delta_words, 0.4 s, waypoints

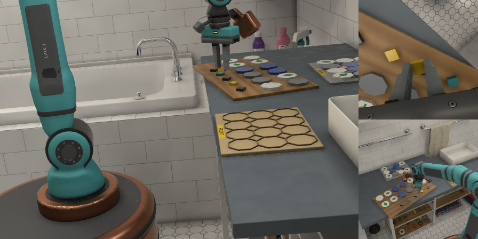R 101 350 1533, 0 100 1, -80 -1 61, 20. Camera 415, -3 32 95, 100 9 0

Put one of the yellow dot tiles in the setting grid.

R right 12 near 167 tipnear 1 cw 3 close 20
